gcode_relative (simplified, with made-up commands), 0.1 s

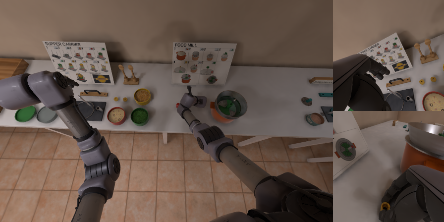R 574 -404 19, 40 -16 -90, -39 -92 0, 11, tips 15 33 125, 22 59 126, 5 59 125, -11 40 62, -27 37 56. L 601 236 412, 0 0 -100, -100 0 0, 96, tips 15 12 123, 26 -105 124, 5 -106 125, -16 -106 122, -40 -102 103. Base. Camera 215 -21 880, 38 -14 -92, -35 -94 0

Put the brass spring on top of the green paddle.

T1 G91 G1 X0.0 Y0.0 Z0.0 A0.0 B0.0 C0.0 S0.0
T1 M100 (ring) 0.0 1.0 -0.7
